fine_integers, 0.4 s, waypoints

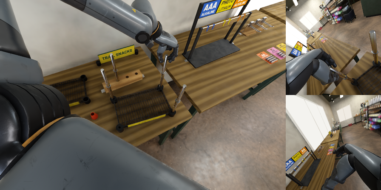R 466 -345 410, 59 61 -53, 72 -70 0, 96, tips 17 -13 122, 29 106 123, 6 107 125, -18 107 121. L 548 150 239, 2 0 -100, -66 75 -1, 19, tips 16 -29 124, 25 -65 125, 6 -64 124, -13 -40 67. Base. Camera 111 32 643, 47 25 -85, 47 -88 0
46626,-34508,41047,-22675,-9637,-12537,9600,1685,-1270,12194,2906,10598,12349,560,10702,12461,-1797,10681,12108,54777,15003,23894,-10984,29257,-136,1911,1643,-2912,12394,2516,-6508,12455,560,-6439,12431,-1310,-4015,6653,0,0,0

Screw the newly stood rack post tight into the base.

46610,-34511,41065,-22675,-9639,-12539,9600,1682,-1267,12194,2905,10594,12350,560,10697,12462,-1797,10676,12109,54714,14958,23792,-16992,26195,-223,1955,1644,-2914,12397,2530,-6499,12452,560,-6452,12496,-1325,-4014,6665,-1,0,1
